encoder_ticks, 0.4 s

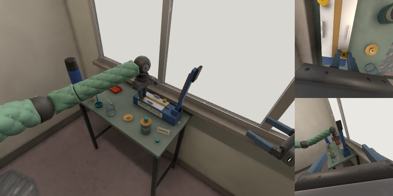R joints -1 27 22 119 -81 67 -47, 655 -392 991, 59 80 -7, 80 -59 -5, 110. L joints 51 24 -51 83 52 -102 110, 871 122 800, 0 -1 -100, -93 38 0, 20. Torso joints 680. Camera 198 -157 1408, 71 26 -65, 36 -93 1
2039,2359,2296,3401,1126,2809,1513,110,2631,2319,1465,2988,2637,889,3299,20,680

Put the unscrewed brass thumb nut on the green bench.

2039,2359,2297,3401,1126,2809,1513,110,2586,2280,1552,2990,2559,841,3749,0,679
